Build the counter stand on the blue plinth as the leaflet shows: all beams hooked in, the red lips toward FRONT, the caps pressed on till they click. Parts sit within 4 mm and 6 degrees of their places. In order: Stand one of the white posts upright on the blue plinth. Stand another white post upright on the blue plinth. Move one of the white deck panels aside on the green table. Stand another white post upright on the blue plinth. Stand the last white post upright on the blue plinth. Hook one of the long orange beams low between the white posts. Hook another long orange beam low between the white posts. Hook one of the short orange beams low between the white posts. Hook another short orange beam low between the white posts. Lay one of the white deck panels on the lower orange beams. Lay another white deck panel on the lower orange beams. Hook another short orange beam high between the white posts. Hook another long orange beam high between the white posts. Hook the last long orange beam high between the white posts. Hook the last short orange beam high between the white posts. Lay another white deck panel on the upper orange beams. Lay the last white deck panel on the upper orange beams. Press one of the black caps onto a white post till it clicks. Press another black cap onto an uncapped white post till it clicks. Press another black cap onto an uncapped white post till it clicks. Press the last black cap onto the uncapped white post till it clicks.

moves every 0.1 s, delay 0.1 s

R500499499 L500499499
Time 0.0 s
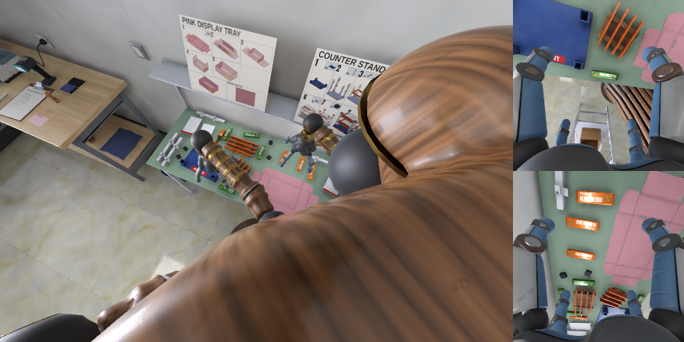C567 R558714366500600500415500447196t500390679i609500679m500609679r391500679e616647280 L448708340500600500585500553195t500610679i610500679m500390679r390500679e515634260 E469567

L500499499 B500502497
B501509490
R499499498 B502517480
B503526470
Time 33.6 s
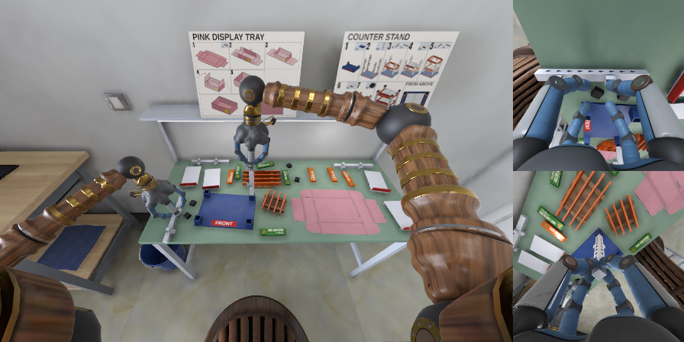C545 R495620383497600499496498400014t500487678i515500678m500520678r482500679e595558350 L404676357517599500429512569045t500533679i533500679m500468679r467500679e341608265 E500546

R501503499 L494513497501500507500
R501503499 L499515498
R501504499 L501516498500500501500
R501505499 L501515499t500498500i498500500m500503500r503500500
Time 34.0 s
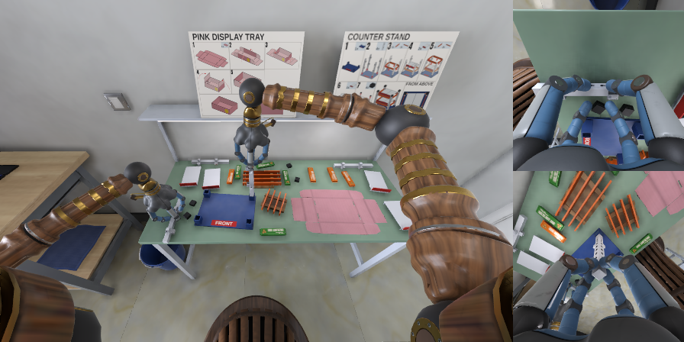C545 R495622384497600499496498400014t500487678i515500678m500520678r482500679e595559350 L402683356511599501428507569045t500533679i533500679m500468679r468499678e342610265 E500546

R502506499 L500510499t500496500i496500500m500505500r504501501
R501506499 Lt500496500m500505500r501501502
Rt499514491m499471480 L499509497t500501500i501500500m500505500r501501502
Lm500505500
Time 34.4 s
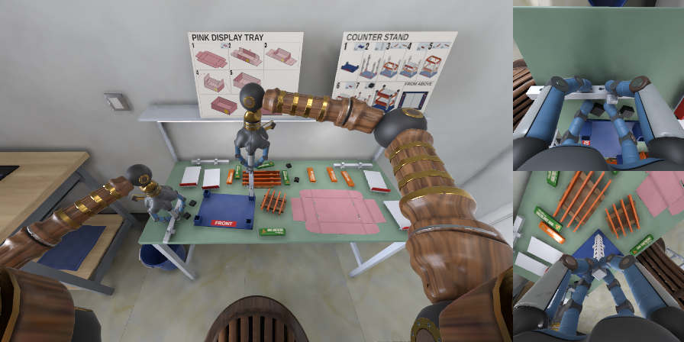C545 R495625384497600499496499400014t500487678i515500678m500520678r482500679e595561350 L401683357511599503428507569038t500531679i531501679m500473679r470498677e341611265 E500546

Lm500505500
Lm500506500
Lm500506500
Lm500503499
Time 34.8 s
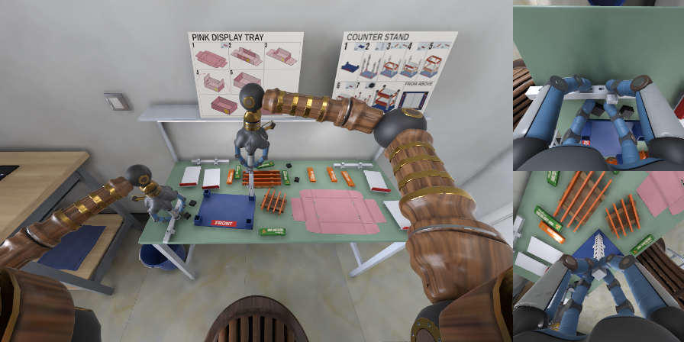C545 R495625384497600499496499400014t500487678i515500678m500520678r482500679e595561350 L402683357512599503428506569034t500532679i533501679m499478680r470499677e341611265 E500546

R500499500 Lm500500499
R499499500 Lt500497499i495499499m501506497r500501501
Rt499514492 Lt500492497i489499496m501513494r507501498
Rt499514492 Lt500488495i483499492m501519490r513501495
Rt499514492 Lt500489495i483499492m501519490r514501495
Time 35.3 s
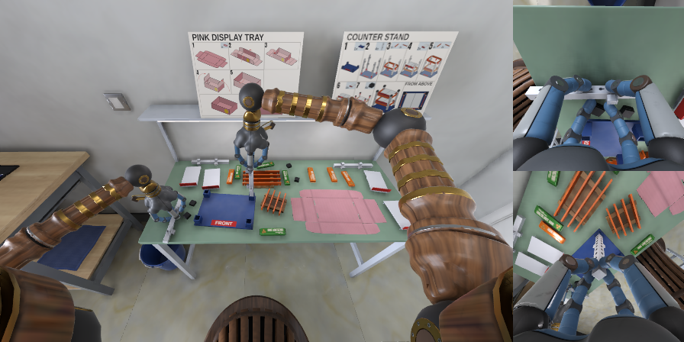C545 R495625384497600499496499400014t500487678i515500678m500520678r482500679e595561350 L402683357512599503428507569030t500530678i531502678m498480679r470499676e341611265 E500546

Rt499514491m499470480
R501502499t499514491
R501508499t499514491e500501500 Lt500492496i491496496m506513493r501502501
R501512499t499514491m499471480e500503500 Lm507513493r500503501
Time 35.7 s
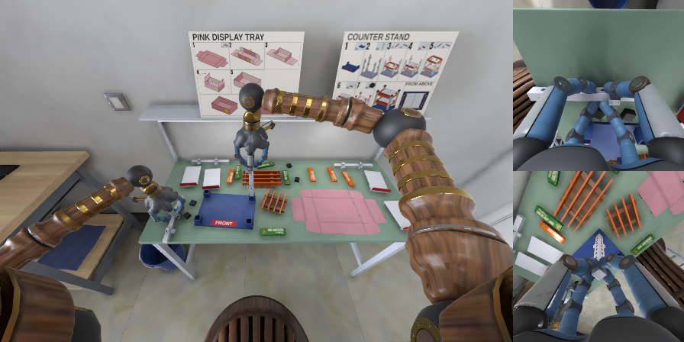C545 R495626384497600499496499400014t500487678i515500678m500520678r482500679e595561350 L401685356511599501428507569022t500527677i524504675m494485676r481497671e342611265 E500546

R501513499t499514491i473502481e498508501
R501509499t499514492
R501504499t499514492m499470480 Li493496496m509513493r501504500
Rt499514492i473502482m499471481
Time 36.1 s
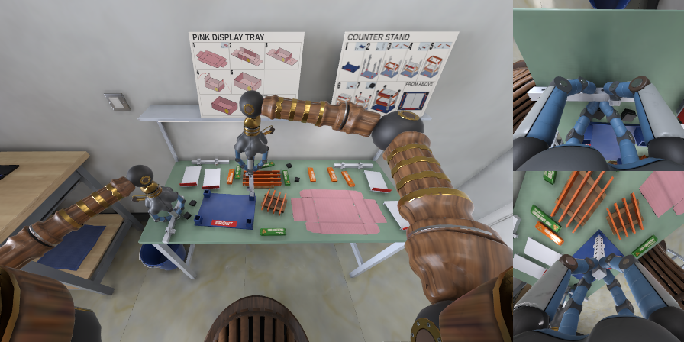C545 R495631384497600499496498400014t500487678i515500678m500520678r482500679e595563350 L401685356510599501428507569022t500527676i524504675m494485676r481497672e342611265 E500546

Rt499514492
Rt499514492
Rt499507496i486501492m499484491r516502491
Rt500500499i499500500m500499500r501500500 Li492496497m510512493r500505501
Rt500499500i501500500m500501500r499500500
Rt500499500i501500500m500501500r499500500
R501502499t500498499i502500499m500502499r499500499
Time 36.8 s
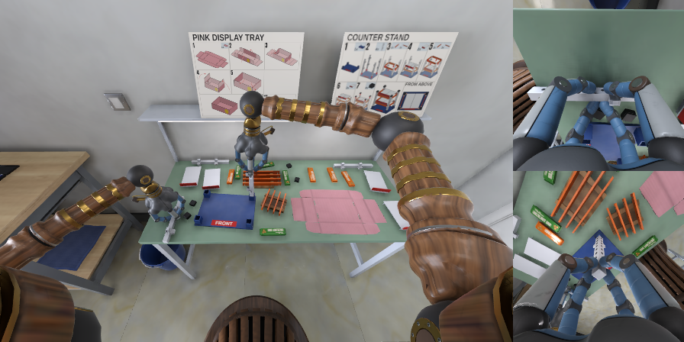C545 R495631384497600499496499400018t500485678i517500679m500522678r480499680e595563350 L401685356510599501428507569022t500527677i524504675m494485676r481497672e342611266 E500546

R501501499t500497499i502500499m500502499r498500499 Lt500492496m511512493
Rt500489500i510500499m500509500r492500499
Rt500490501i509500500m500508501
Ri507500501m500505501r496501500
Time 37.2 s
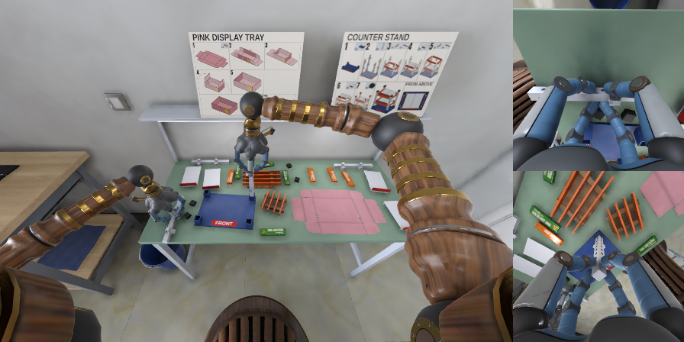C545 R495631384497600499496498400034t500476678i524500678m500529678r474499678e595564350 L401685356510599501428507569022t500527676i524504675m494485676r481497672e342611266 E500546

Rt500498501m500500501 Lm512512494r500506501
R501492499m500497501 L503495500499499499500
R501479499 L506482500498497498500
R497472494501503503500 L513470502495492494500t500493497i493495497m512510495r497507502
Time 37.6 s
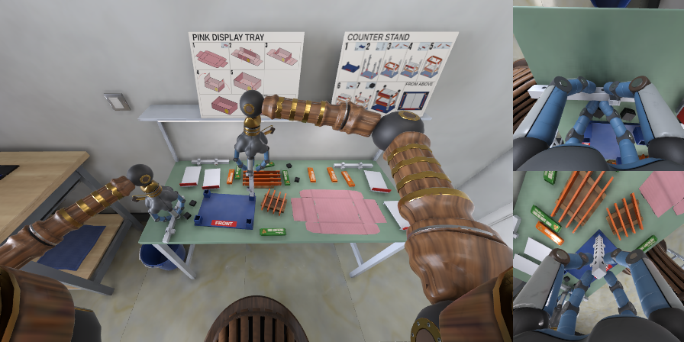C545 R495627384497600499496499400035t500474679i527500679m500528679r473500678e596562350 L403682356512599499426509567023t500527677i524505676m495485677r481497672e342610266 E500546

R491472484504507508500e510492496 L524466504491484489500t500495498i496495498m511507496r494507503e505499519
R481481473506511515500e519503494 L532468505487478486500t500493497i494494497m511509495r496507502e509505523
R471493463507515522500 L535471506484476485500t500492496i492494496m511510494r497507501e512508525
R465501456507518526500 L535473507482476486500t500491495i490494495m512512493r499507500
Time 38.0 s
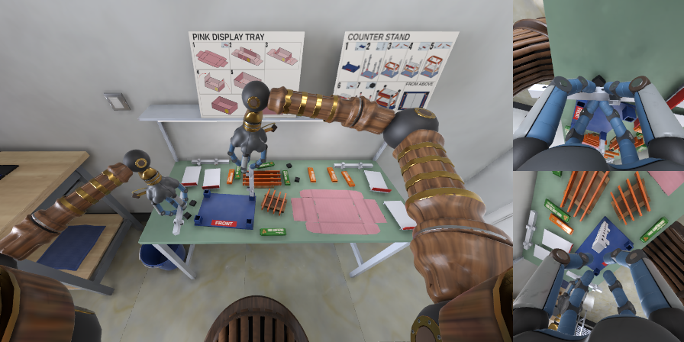C545 R486619374477597509479504402034t500474679i527500679m500527679r473500678e604563347 L416668359532594489414534539023t500527677i525505676m495485677r481497672e345611274 E500546

R463504454506519528500 L535474507481477487500
R466504458504516526500 L535474507479478488500t500491495r499508501
R472504467502512522500 L535474507478479489500e514504525
R481503479501507515500 L534474506477480490500e513502523
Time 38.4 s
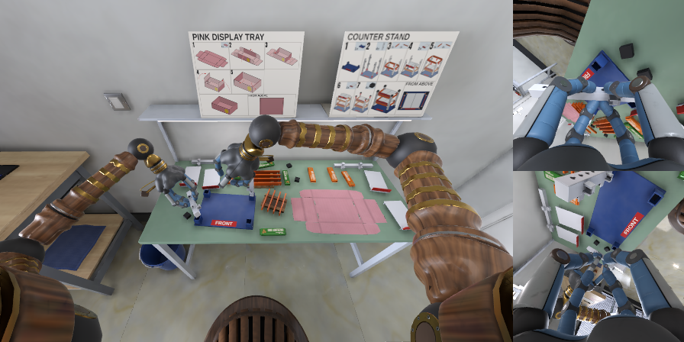C545 R470620357448582524455498411034t500474679i527500679m500527679r473500678e609580344 L431656362554581476416555494023t500527677i524505676m495485677r481497672e350614284 E500546

R492501490 L534474506477482491500e513504521
R499500496500500502500 L531477505479485492500e512504518
L524482503483488494500e509503514
L515489502489492496500
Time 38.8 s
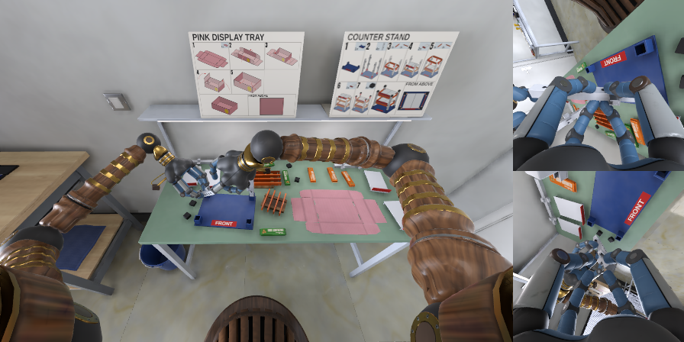C545 R468620354444579526453495412033t500474679i527500679m500526678r473500678e609584343 L444646364569565468428555458022t500527676i524506676m495485677r481497673e354615291 E500546

L508494500
Li491490495m513510494r500508500
Rm501505502
Rm501507503 L501497498i491488495
R497505498501502500500m501508504
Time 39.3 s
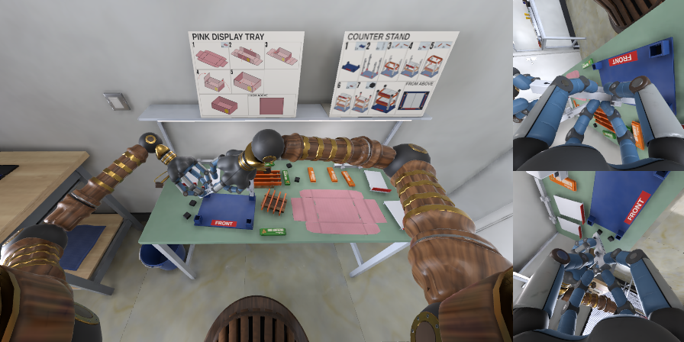C545 R468620354443578525454495412029t500474679i527500679m500522676r473500678e610584343 L446645365571562468431555454021t500527676i523508675m496486676r480498673e355615292 E500546

R492509494504506501500
R489513495504507501500m501509505 Li493487496r503507498
R489515500m501510505 Lt500493497i494485497m511511493r507506496
R489516504501501500500m500505502 Lt500498500i493493497m501512493r507498497
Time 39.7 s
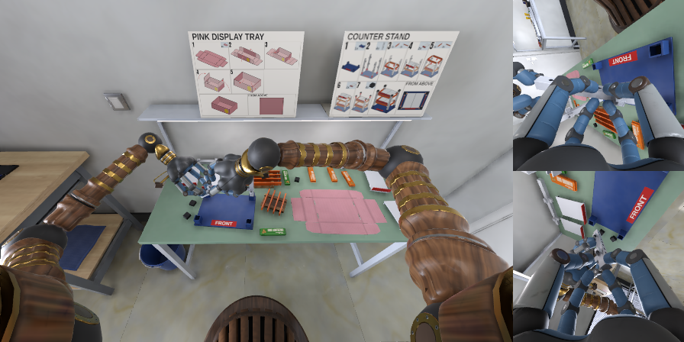C545 R464623353444577532448497415036t500474679i527500679m501528680r473500678e604588344 L446645364571562468431555454016t500521673i522506675m499485677r479504673e355615292 E500546

R489515506m499498499 L501500499t500501501i492495496
R492513505m499496498
R497506501 L501499499
Rm500498499 Lm504509494r500499500
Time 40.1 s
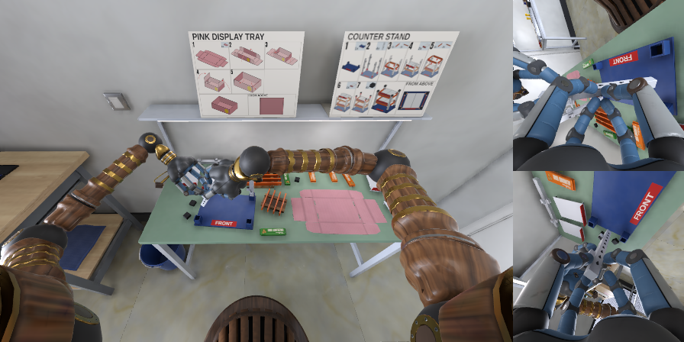C545 R460630356444577532447498415036t500473679i527500679m500528679r473500678e601591345 L446645364571562468431555454012t500520674i522506675m495489675r483501672e355615292 E500546

hold
Ri495500500m500495500r504500500
Rm500495500
Ri495500500m500495500r504500500
